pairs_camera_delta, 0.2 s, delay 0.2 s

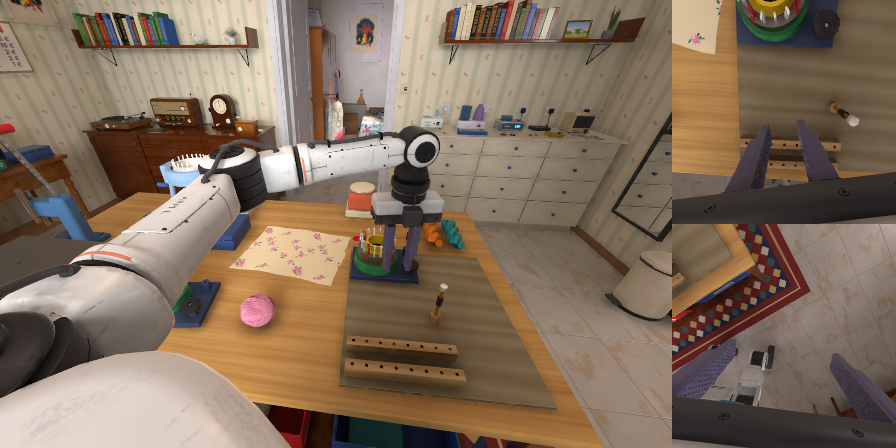R 434 169 85, 0 85 52, 70 37 -61, 128. L 135 89 591, -1 85 52, 100 -4 8, 36. Base. Head 46 32. Camera 572, 0 -85 -52

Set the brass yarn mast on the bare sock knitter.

R: position x=+0 y=+0 z=+0 rotation rx=+0.0 ry=+0.0 rz=+0.1 | L: position x=+99 y=+21 z=+2 rotation rx=+0.4 ry=+5.0 rz=+2.3 | base forward=+0 left=+0 turn_left=+0.0 | head pan=-0.1 tilt=+0.1
